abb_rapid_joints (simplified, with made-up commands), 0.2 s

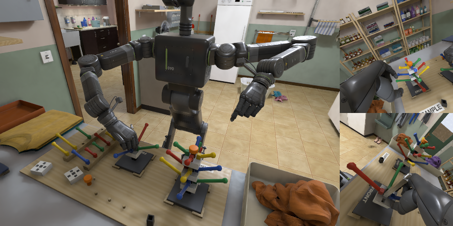R joints 78 31 -95 80 116 -53 -50, 465 -51 116, -12 3 -99, 5 100 2, 17, tips 14 25 124, 15 69 125, 6 45 70, -10 40 63, -21 38 57. L joints 59 110 -61 137 80 -28 44, 355 330 312, 25 -35 -91, -97 0 -26, 18, tips 15 -24 124, 15 -69 125, 7 -43 74, -10 -40 66, -21 -39 59. Torso joints 376. Base. Camera 957 341 644, -79 -34 -50, -41 91 2
T_ROB_R: MoveAbsJ [78.3,31.3,-95.3,80.1,116.0,-53.0,-49.8], v10, fine, tool0;
T_ROB_R: g_MoveTo 16.8;
T_ROB_R: Set_thumb [14.5,25.1,124.2];
T_ROB_R: Set_index [14.9,69.0,125.3];
T_ROB_R: Set_middle [6.4,44.8,70.1];
T_ROB_R: Set_ring [-9.8,40.1,62.6];
T_ROB_R: Set_little [-21.1,38.2,57.3];
T_ROB_L: MoveAbsJ [58.7,109.9,-60.8,136.5,80.0,-27.9,43.8], v10, fine, tool0;
T_ROB_L: g_MoveTo 17.6;
T_ROB_L: Set_thumb [15.2,-23.5,123.9];
T_ROB_L: Set_index [15.1,-69.4,125.1];
T_ROB_L: Set_middle [6.6,-42.9,73.7];
T_ROB_L: Set_ring [-9.6,-39.7,66.0];
T_ROB_L: Set_little [-21.3,-38.9,59.5];
Set_torso [376.4];
Set_base [0.0,0.0,0.0];

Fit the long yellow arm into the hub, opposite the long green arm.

T_ROB_R: MoveAbsJ [80.3,32.3,-95.0,81.5,115.3,-52.7,-45.2], v150, fine, tool0;
T_ROB_R: g_MoveTo 17.2;
T_ROB_R: Set_thumb [14.6,24.8,124.2];
T_ROB_R: Set_index [14.9,68.9,125.4];
T_ROB_R: Set_middle [6.4,45.2,71.4];
T_ROB_R: Set_ring [-9.8,40.4,64.8];
T_ROB_R: Set_little [-20.7,38.8,58.6];
T_ROB_L: MoveAbsJ [58.7,109.9,-60.7,136.6,79.9,-28.0,43.9], v10, fine, tool0;
T_ROB_L: g_MoveTo 17.8;
T_ROB_L: Set_thumb [15.3,-23.4,123.9];
T_ROB_L: Set_index [15.0,-69.8,125.0];
T_ROB_L: Set_middle [6.6,-43.1,74.0];
T_ROB_L: Set_ring [-9.6,-39.7,66.1];
T_ROB_L: Set_little [-21.2,-38.9,59.5];
Set_base [-0.1,0.0,0.0];
